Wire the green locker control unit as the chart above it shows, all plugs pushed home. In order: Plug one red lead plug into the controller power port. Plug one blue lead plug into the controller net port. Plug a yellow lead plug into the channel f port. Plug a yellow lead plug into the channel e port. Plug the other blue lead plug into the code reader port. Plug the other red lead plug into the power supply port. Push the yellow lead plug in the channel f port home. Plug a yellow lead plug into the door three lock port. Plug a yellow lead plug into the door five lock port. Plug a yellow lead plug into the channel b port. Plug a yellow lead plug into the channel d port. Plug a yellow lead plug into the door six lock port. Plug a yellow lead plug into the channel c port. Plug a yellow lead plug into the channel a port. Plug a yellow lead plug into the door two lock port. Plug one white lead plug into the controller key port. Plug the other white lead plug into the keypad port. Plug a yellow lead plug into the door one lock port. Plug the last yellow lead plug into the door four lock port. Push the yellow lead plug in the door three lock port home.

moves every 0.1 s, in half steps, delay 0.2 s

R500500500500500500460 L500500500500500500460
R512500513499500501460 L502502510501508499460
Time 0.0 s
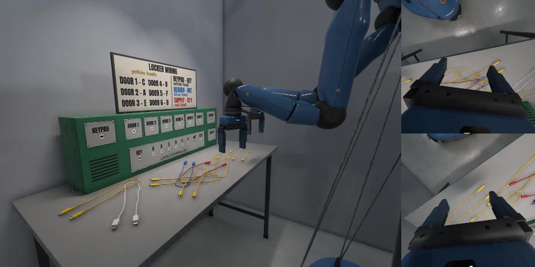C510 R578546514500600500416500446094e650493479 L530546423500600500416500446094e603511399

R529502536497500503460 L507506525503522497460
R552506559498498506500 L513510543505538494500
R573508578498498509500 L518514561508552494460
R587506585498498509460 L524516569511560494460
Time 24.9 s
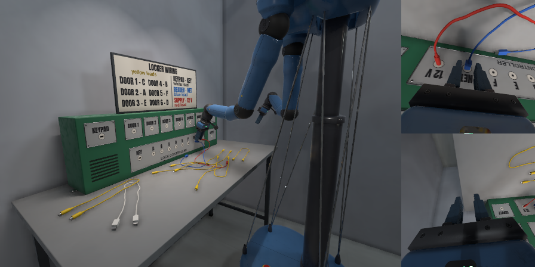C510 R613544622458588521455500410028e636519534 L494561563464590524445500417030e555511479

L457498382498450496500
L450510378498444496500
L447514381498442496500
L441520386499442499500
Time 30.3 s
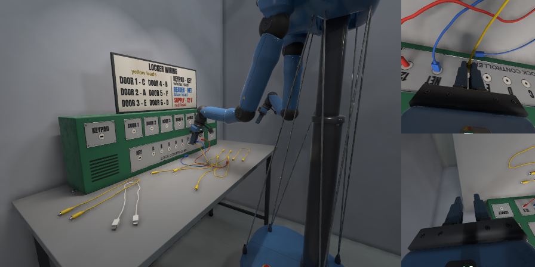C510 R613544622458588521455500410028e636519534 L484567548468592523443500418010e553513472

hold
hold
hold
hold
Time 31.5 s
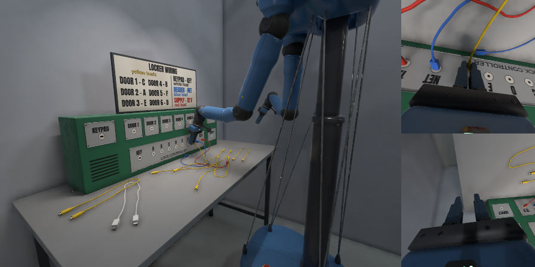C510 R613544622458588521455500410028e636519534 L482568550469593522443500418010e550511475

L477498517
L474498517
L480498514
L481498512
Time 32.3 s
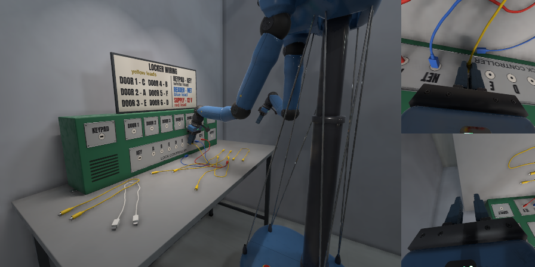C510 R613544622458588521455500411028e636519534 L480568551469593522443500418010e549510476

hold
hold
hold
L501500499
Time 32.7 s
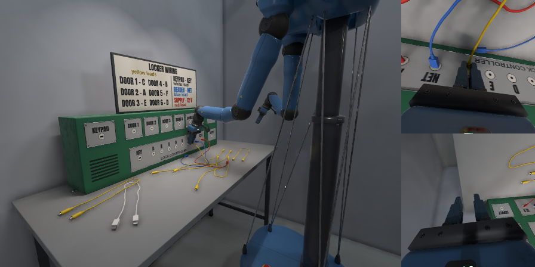C510 R613544622458588521455500411028e636519534 L480568551468592522443500418010e550510476

hold
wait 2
L500498500
hold
hold
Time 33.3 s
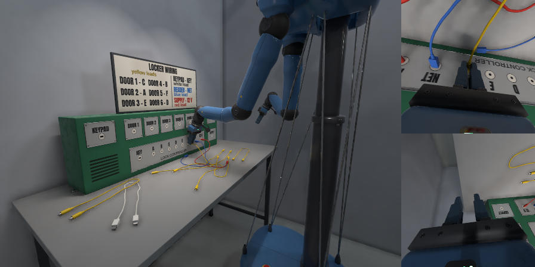C510 R613544622458588521455500410028e636519534 L480568551468592522443500418010e550510475

hold
L501500499500500500516
hold
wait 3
L500498500
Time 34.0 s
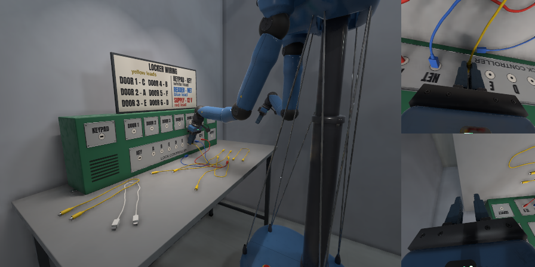C510 R613544622458588521455500410028e636519534 L481568550468592522443500418014e550510476

hold
hold
L501494499500500500493
L509470492
L516450482500496500500
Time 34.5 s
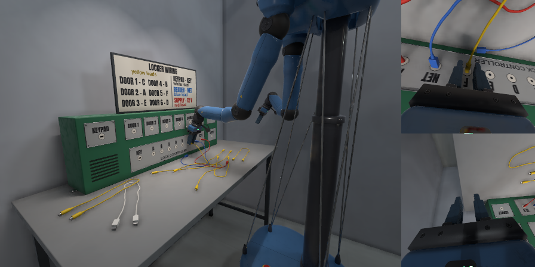C510 R613544622458588521455500410028e636519534 L481567550468592522443500418026e550510475

L500454452500474497500
L480472420498452493500
L463498403497438492500
L454518395497430492500
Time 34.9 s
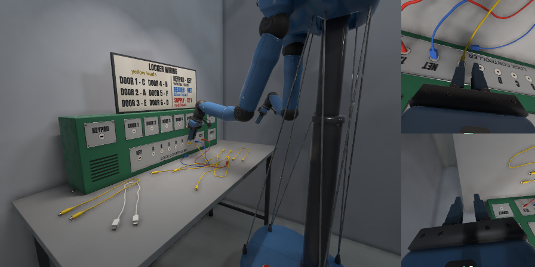C510 R613544622458588521455500410028e636519534 L480558540467593516459501409019e552512471

L454524392497426495500
L461522393497426497500
L469522393497426500500
L474522391496428502500
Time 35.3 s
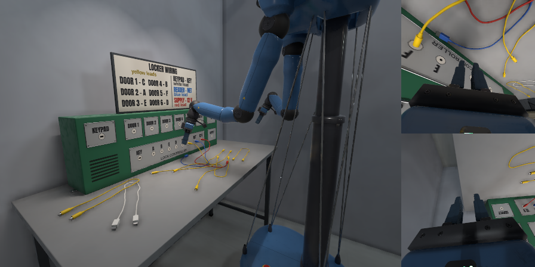C510 R613544622458588521455500410028e636519534 L472562520468595498506500400019e550513468

L479522391495428503500
L482524393496428504500
L488526402495434506500
L493530414495442506500
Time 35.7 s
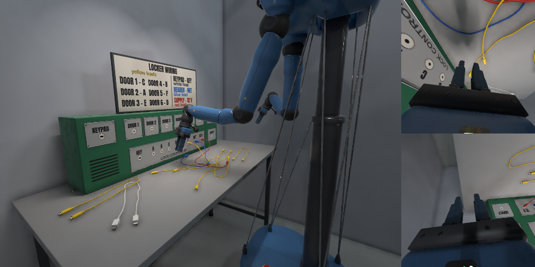C510 R613544622458588521455500410028e636519534 L466568493474594477563499423019e548513463

L499532441496460504500
L501532466497478503500
L500520484497490503500
L500508497
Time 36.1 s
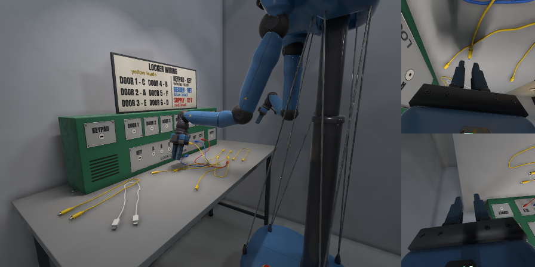C510 R613544622458588521455500410028e636519534 L465574480480592468584499446019e547514461

hold
L500500500
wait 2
L495514490
L489530482
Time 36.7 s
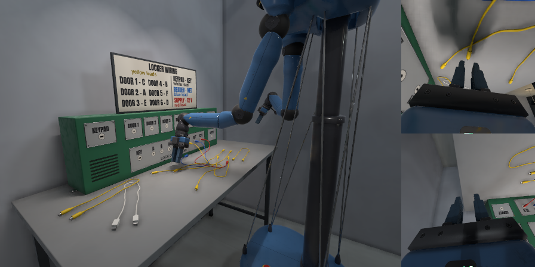C510 R613544622458588521455500410028e636519534 L465576478480592466585500448019e547514461

L488538484501500501500
L492540488
L497536492
L500526500
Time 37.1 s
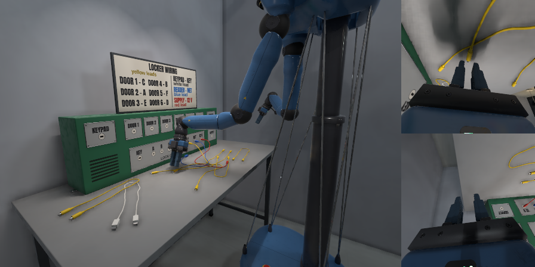C510 R613544622458588521455500410028e636519534 L463583475479592467585500448019e545513460

L505512507
L508502512
L509502516501500499500
L511502518
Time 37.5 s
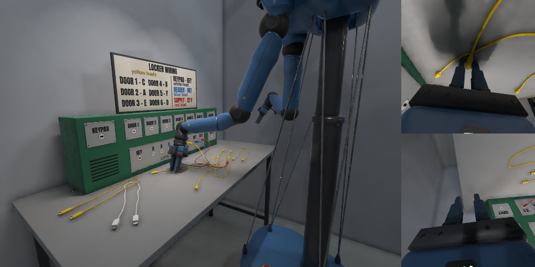C510 R613544622458588521455500410028e636519534 L463587475479592466585500448019e545513461

hold
hold
L503502503
hold
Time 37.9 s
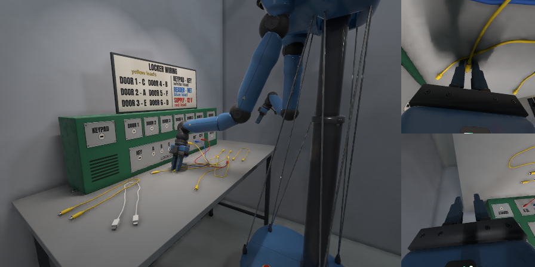C510 R613544622458588521455500410028e636519534 L465587478480592467585500448019e545513461

hold
hold
hold
hold
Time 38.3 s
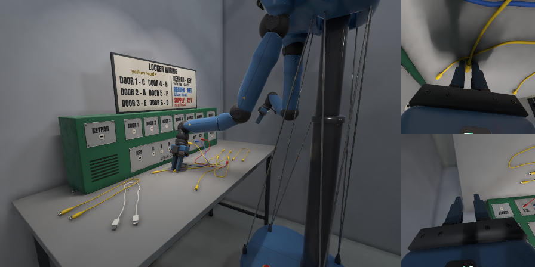C510 R613544622458588521455500410028e636519534 L465587478480592467585500448019e545513461

L502502504
L503504505500500500481
hold
hold
hold
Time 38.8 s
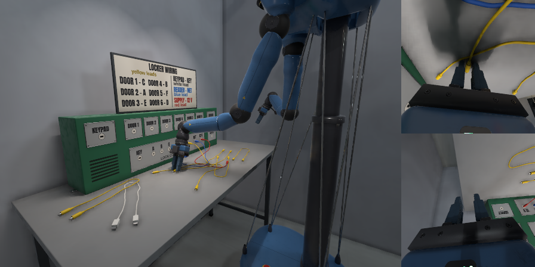C510 R613544622458588521455500410028e636519534 L465587478479592466585500448019e545513462

hold
hold
hold
hold
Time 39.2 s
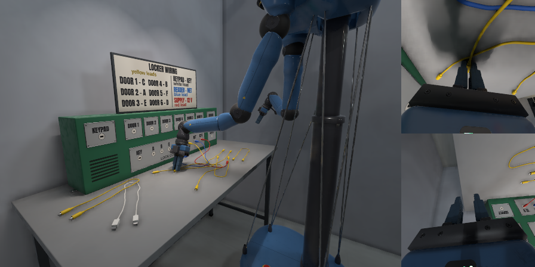C510 R613544622458588521455500411028e636519534 L465587479480592466585500448010e545513462

L499474501
L499444510501506499500
L505436537504530496500
L514446563505556491500
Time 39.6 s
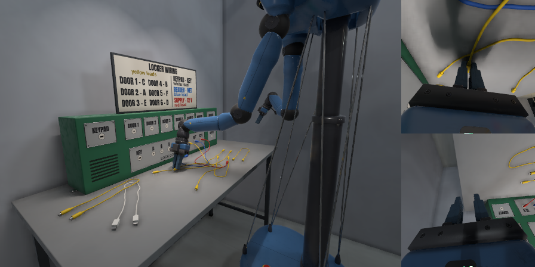C510 R613544622458588521455500411028e636519534 L465581480479592468584500446010e547513461

L516460578505570491500
L518474580504572493500
L520482580504572496500
L522484581505572497500
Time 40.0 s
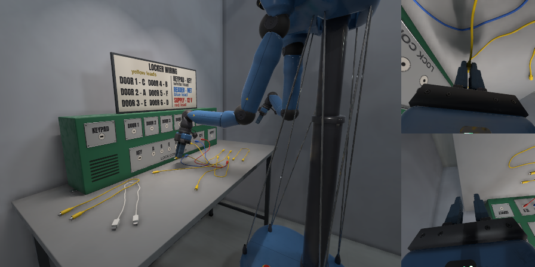C510 R613544622458588521455500411028e636519534 L468573493473594481555499417010e550514461

L526482582506572500500
L530480580503572503500
L532480579503572505500
L529482579502572507500
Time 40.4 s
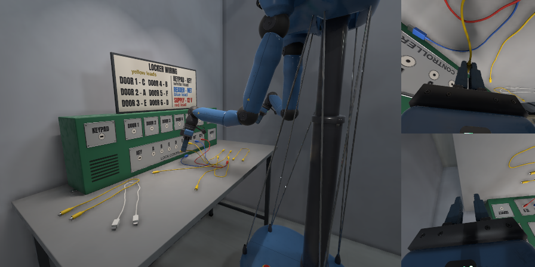C510 R613544622458588521455500410028e636519534 L474568514468595502496501400010e555515462

L522486578503566508500
L512492574503556508500
L492506554502534507500
L479516532500514503500
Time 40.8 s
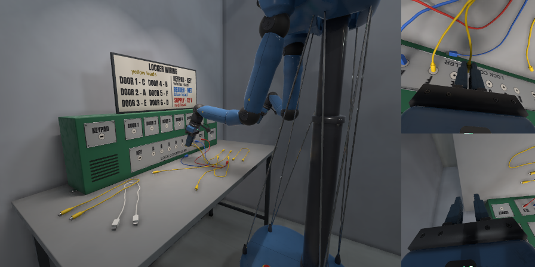C510 R613544622458588521455500410028e636519534 L479565531468593520448500414010e555515464

L483512517
L492504506
hold
hold
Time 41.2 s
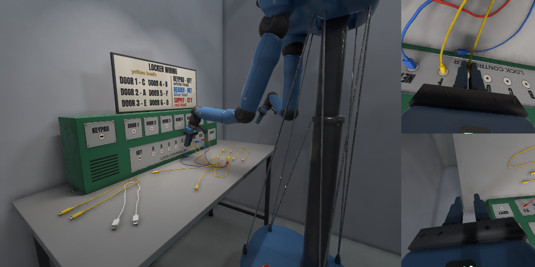C510 R613544622458588521455500410028e636519534 L476568536468592522443500418010e552514467

hold
hold
L497498500501500501500
L493498502
L492498503
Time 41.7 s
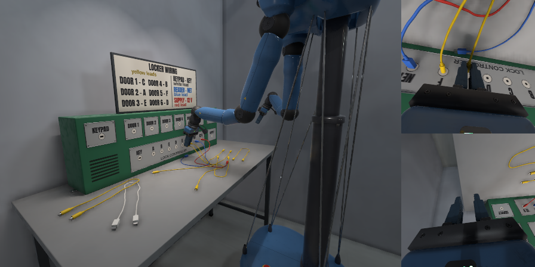C510 R613544622458588521455500410028e636519534 L476568536468592522443500418010e552513467

L492498506
L492498506
L489498506
L484498509
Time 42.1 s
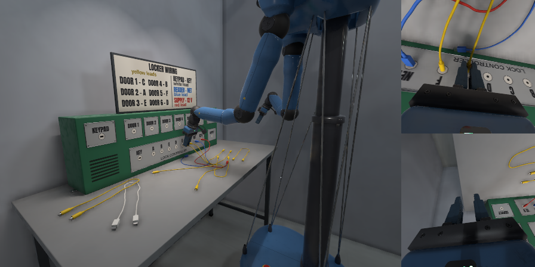C510 R613544622458588521455500410028e636519534 L474568537468592522443500418010e551513468

L481498512
L477498514
L474498517
L477498514
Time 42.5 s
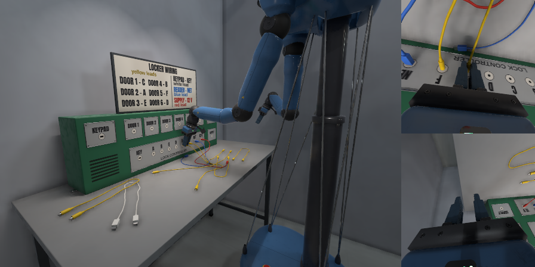C510 R613544621458588521455500410028e636519534 L473567538469593522443500418010e549512470

L482498511
L492498503
L503498497
L504498496
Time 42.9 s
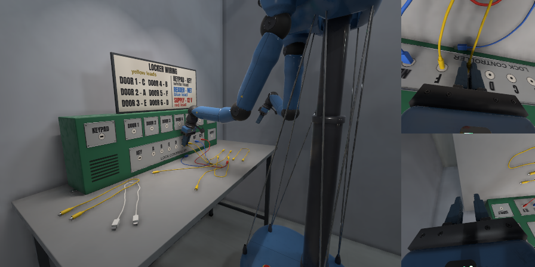C510 R613544621458588521455500410028e636519534 L472568538470593521443500418010e548511471

hold
hold
hold
hold
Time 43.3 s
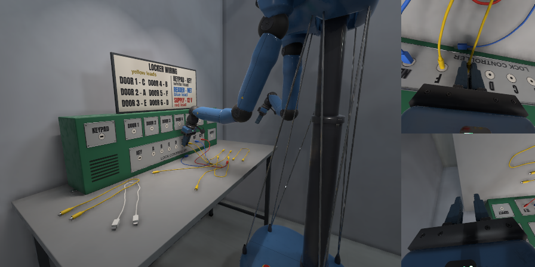C510 R612544622458588521455500411028e636519534 L472568538468592523443500418010e549512470

L501498499
hold
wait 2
L501498499
hold
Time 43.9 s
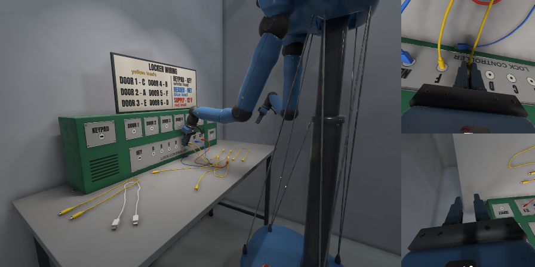C510 R613544622458588521455500410028e636519534 L472568538468592523443500418010e549512470

hold
hold
L501498499500500500516
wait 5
L500500500
hold
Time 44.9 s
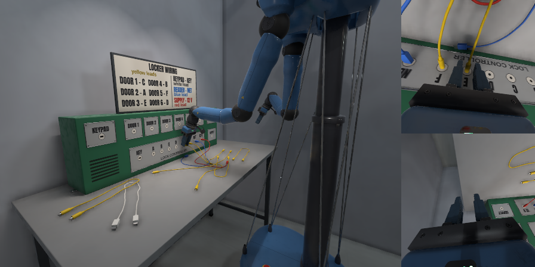C510 R613544622458588521455500410028e636519534 L472567538468592522443500418026e549512470

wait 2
L509472492500500500496
L520448483500504500500
L518458471494522498500
L509482457490542494500
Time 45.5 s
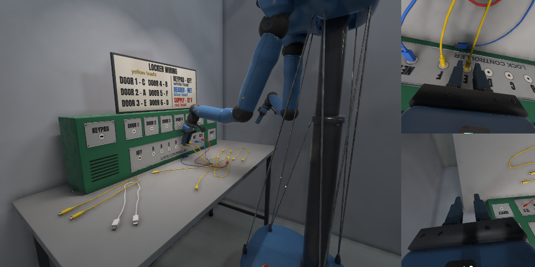C510 R613544622458588521455500410028e636519534 L474562536468592523442500419026e551513468

L500510452490556494500
L493528456493562493500
L490536459497564495500
L489536464500562497500
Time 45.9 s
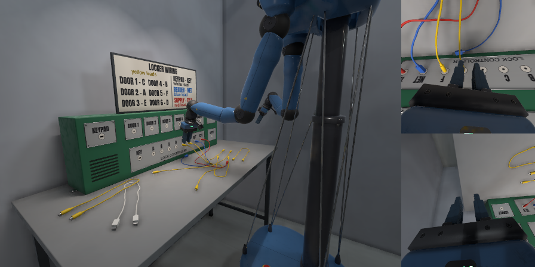C510 R613544622458588521455500410028e636519534 L475562528480594526419498442022e551514465

L484538473503556500500
L478540483507546501500
L476538497504528501500
L476532509
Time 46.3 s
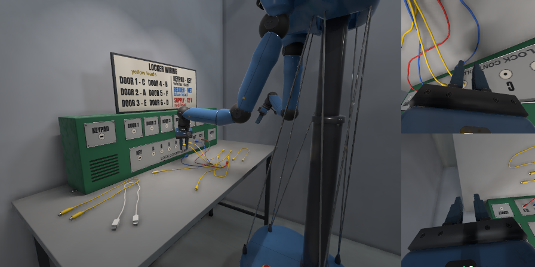C510 R613544622458588521455500410028e636519534 L472570521495594533401500483022e546513463

L485518508
L495508503500500500500
hold
hold
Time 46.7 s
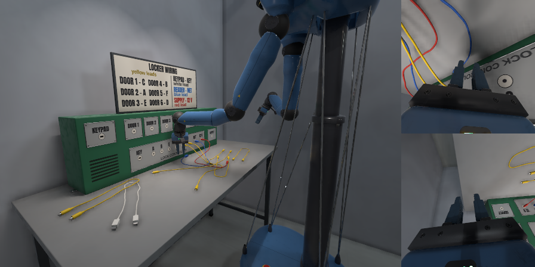C510 R613544622458588521455500410028e636519534 L468576522497594534400500491022e540510464

hold
hold
L499516501
L497534503
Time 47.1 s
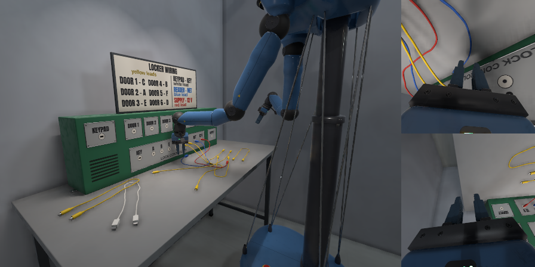C510 R613544622458588521455500410028e636519534 L468576522497594534400500491022e539510465

L500540503
L500538500
L500532500
L501522499
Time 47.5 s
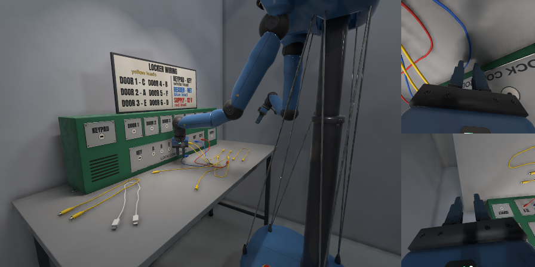C510 R613544622458588521455500410028e636519534 L468583523498594534400501491022e538509465

L501512499
hold
hold
L500502500499500501478
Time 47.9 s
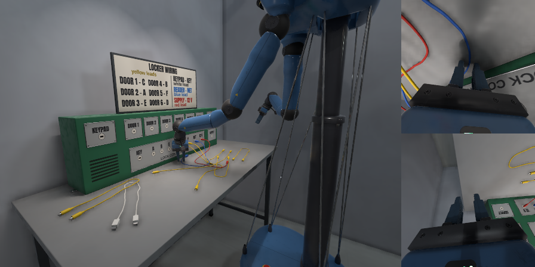C510 R613544622458588521455500410028e636519534 L468587522497594534400500491022e536508466

hold
L500502500500500500500
hold
hold
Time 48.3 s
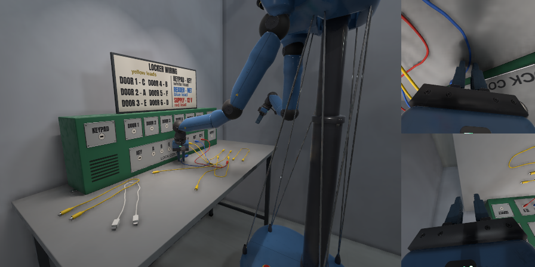C510 R613544622458588521455500410028e636519534 L468587522497594534400500491010e537508466

hold
hold
hold
L500492482
L502486462
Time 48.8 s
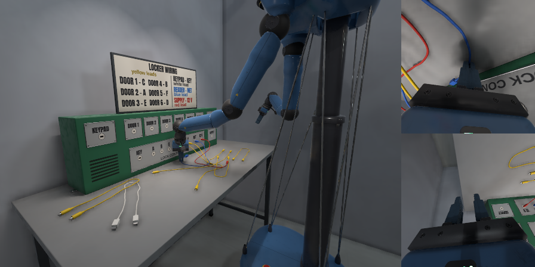C510 R613544622458588521455500410028e636519534 L468587522497594534400500491002e537508466

L509486439
L514488421
L515496420
L514506427
